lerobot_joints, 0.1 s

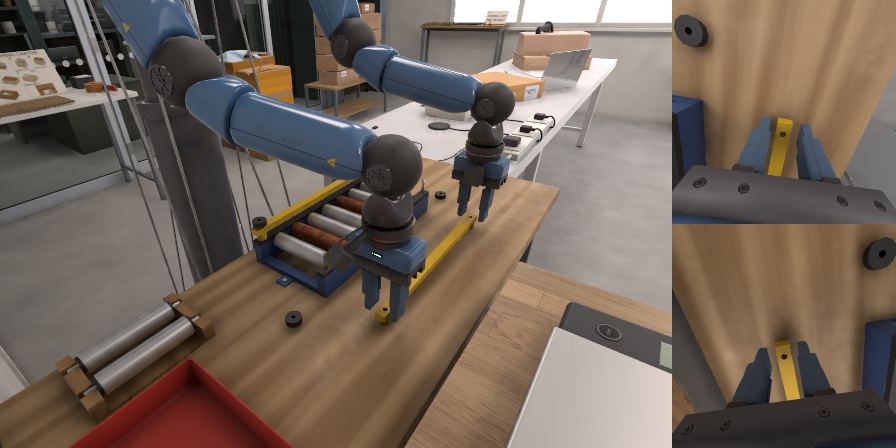R joints -10 23 57 0 -80 -79, 558 -134 37, 0 0 -100, -100 2 0, 34. L joints 0 23 57 0 -81 -91, 565 213 37, 0 0 -100, 100 -2 0, 34. Torso joints 845. Base. Camera 766 -497 435, -54 66 -52, 79 61 -4
{"right_j1.pos": -9.8, "right_j2.pos": 23.5, "right_j3.pos": 56.9, "right_j4.pos": -0.1, "right_j5.pos": -80.4, "right_j6.pos": -79.2, "right_grip.pos": 36, "left_j1.pos": -0.3, "left_j2.pos": 23.5, "left_j3.pos": 56.9, "left_j4.pos": 0.0, "left_j5.pos": -80.5, "left_j6.pos": -90.7, "left_grip.pos": 36, "t1.pos": 844.9, "forward.pos": 0.0, "left.pos": 0.0, "turn_left.pos": 0.0}

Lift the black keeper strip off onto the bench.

{"right_j1.pos": -9.9, "right_j2.pos": 20.2, "right_j3.pos": 70.8, "right_j4.pos": -0.1, "right_j5.pos": -91.1, "right_j6.pos": -79.1, "right_grip.pos": 36, "left_j1.pos": -0.3, "left_j2.pos": 20.2, "left_j3.pos": 71.0, "left_j4.pos": 0.0, "left_j5.pos": -91.4, "left_j6.pos": -90.7, "left_grip.pos": 36, "t1.pos": 845.0, "forward.pos": -0.1, "left.pos": 0.0, "turn_left.pos": 0.0}
